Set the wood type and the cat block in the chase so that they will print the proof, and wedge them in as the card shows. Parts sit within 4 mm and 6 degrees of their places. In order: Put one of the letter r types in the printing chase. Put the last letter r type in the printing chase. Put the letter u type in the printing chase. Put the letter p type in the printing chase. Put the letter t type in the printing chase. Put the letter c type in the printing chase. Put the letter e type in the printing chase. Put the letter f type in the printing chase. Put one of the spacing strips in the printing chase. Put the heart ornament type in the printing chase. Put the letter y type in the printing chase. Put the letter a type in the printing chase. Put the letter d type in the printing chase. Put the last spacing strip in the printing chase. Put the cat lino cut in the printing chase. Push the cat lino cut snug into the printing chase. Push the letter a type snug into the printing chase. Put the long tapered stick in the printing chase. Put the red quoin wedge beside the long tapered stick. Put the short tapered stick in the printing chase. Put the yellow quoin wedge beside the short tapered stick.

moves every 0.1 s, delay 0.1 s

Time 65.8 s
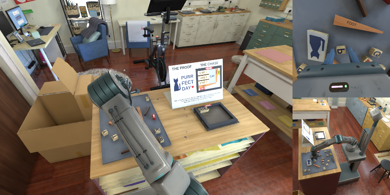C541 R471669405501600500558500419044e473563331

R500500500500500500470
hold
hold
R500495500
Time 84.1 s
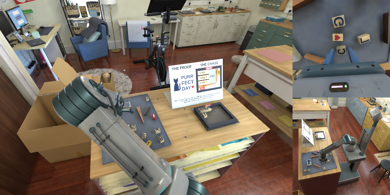C541 R462670375500600500511500401044e464553309

R500502500500500500460
R500500500500500500460
R500500500500500500464
hold
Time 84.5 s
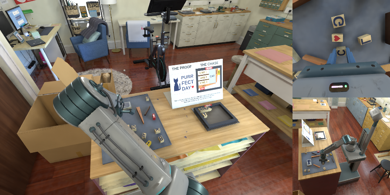C541 R462672374500600500511500401029e464554310

R500499500
R500495500
R500489500
R501482500
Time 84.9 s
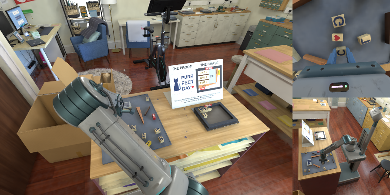C541 R462670374500600500511500401029e464553309

R502477500500499500500
R507478502500495500500
R516482504500489500500
R530487506499479500500
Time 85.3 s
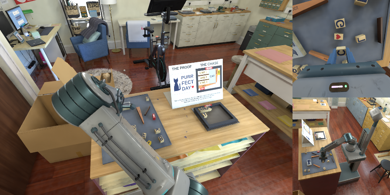C541 R464662375500600500515500401029e467549307

R542490508499470500500
R551494510500464500500
R555498512500461500500e534488520
R557500512500460500500e535490522
